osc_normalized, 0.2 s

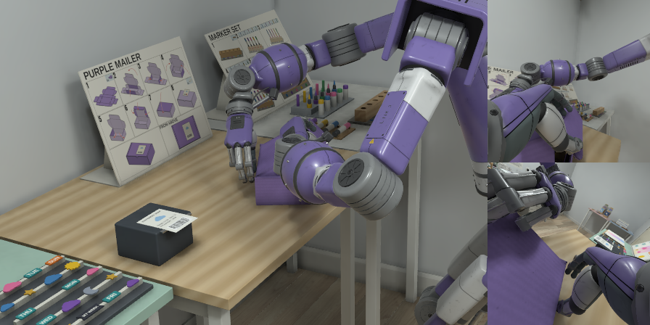R 504 45 843, -14 3 -99, -16 99 5, 54, tips 15 12 124, 24 82 125, 7 81 125, -10 40 66. L 354 0 916, -24 -80 -55, -64 56 -53, 55, tips 17 -12 125, 24 -81 126, 6 -81 125, -10 -40 66. Base. Camera -145 1705 1548, 35 -87 -36, -93 -35 -5

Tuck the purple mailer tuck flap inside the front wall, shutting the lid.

[0.000, 0.000, 0.000, 0.000, 0.000, 0.000, -0.13, 0.000, 0.000, 0.000, 0.000, 0.000, 0.000, 0.000, 0.000, 0.000, 0.000, 0.000, 0.000, 0.008, 0.007, -0.042, 0.065, -0.221, 0.000, -0.12, -0.005, -0.006, -0.003, 0.000, 0.000, 0.000, 0.000, 0.000, 0.000, 0.000, 0.000, 0.000, 0.000, 0.000, 0.000]
